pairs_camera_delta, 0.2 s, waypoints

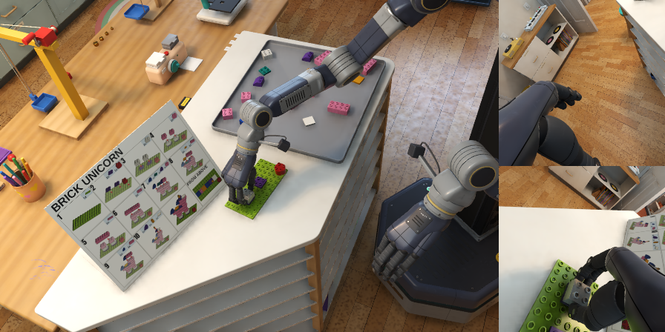R -9 80 1367, 13 63 77, -57 68 -46, 26, tips 14 27 124, 23 67 125, 7 68 125, -10 43 56, -22 42 51. L 303 169 976, 14 62 78, 86 -46 22, 96, tips 15 12 123, 21 -106 124, 4 -106 125, -13 -107 122, -28 -104 102. Base. Camera 1139, -14 -62 -78

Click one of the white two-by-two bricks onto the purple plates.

R: position x=+2 y=+7 z=+9 rotation rx=+0.1 ry=+0.2 rz=-0.1 grip=-15 thumb thumb_x=+3 thumb_y=+29 thumb_z=-10 index index_x=-2 index_y=-16 index_z=-5 middle middle_x=-1 middle_y=-14 middle_z=-5 ring ring_x=+0 ring_y=+0 ring_z=+0 little little_x=+1 little_y=-1 little_z=+1 | L: position x=-1 y=+1 z=+1 | base forward=+0 left=+0 turn_left=+0.0
